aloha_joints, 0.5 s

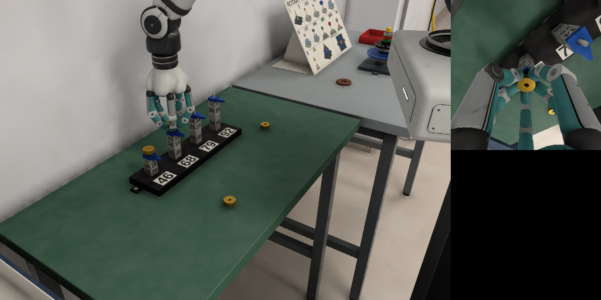R joints 9 53 87 -2 40 -160, 638 -108 123, 0 0 -100, -89 46 0, 22, tips 0 -19 146, 19 -6 146, 12 16 146, -11 15 147, -17 -5 147. Torso joints 870. Base. Camera 295 741 599, 20 -83 -53, -97 -22 -2
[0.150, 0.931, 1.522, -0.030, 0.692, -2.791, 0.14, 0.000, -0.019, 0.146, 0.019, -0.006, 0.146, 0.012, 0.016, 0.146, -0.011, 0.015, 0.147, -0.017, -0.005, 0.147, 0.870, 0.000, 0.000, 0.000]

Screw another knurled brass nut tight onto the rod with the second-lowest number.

[0.151, 0.936, 1.523, -0.031, 0.686, -2.791, 0.04, 0.000, -0.010, 0.142, 0.004, -0.003, 0.138, 0.002, 0.006, 0.139, 0.000, 0.002, 0.139, -0.002, -0.001, 0.139, 0.870, 0.000, 0.000, 0.000]
